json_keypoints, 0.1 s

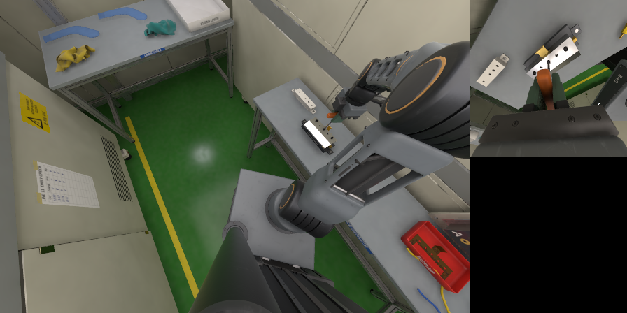R 433 -126 157, 0 0 -100, -97 -22 1, 15. Base. Camera -6 179 667, 35 8 -93, 22 -98 0
{"arm": {"points": [433.9, -125.9, 277.0, 450.4, -122.2, 156.9, 416.2, -130.1, 157.1]}, "base": [0.0, 0.0, 0.000]}

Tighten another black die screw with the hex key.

{"arm": {"points": [425.7, -134.9, 277.9, 434.2, -130.3, 157.9, 415.6, -138.1, 157.9]}}
